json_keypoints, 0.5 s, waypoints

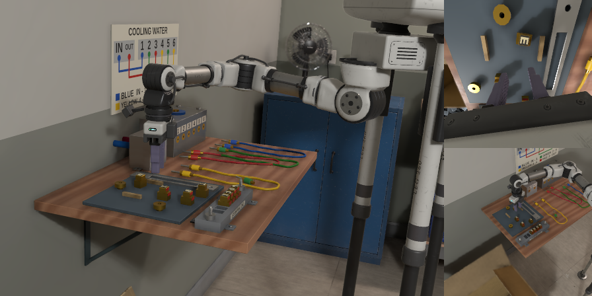R 763 -2 77, -1 0 -100, -29 -96 0, 36. Base. Camera 847 1292 470, -18 -95 -25, -98 17 6
{"arm": {"points": [764.2, -2.4, 197.2, 771.3, 24.6, 77.2, 754.7, -29.1, 77.3]}, "base": [0.0, 0.0, 0.000]}

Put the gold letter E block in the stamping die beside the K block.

{"arm": {"points": [803.6, -38.8, 189.8, 821.2, -16.4, 69.9, 786.6, -60.6, 69.7]}, "base": [-0.1, 0.0, 0.000]}
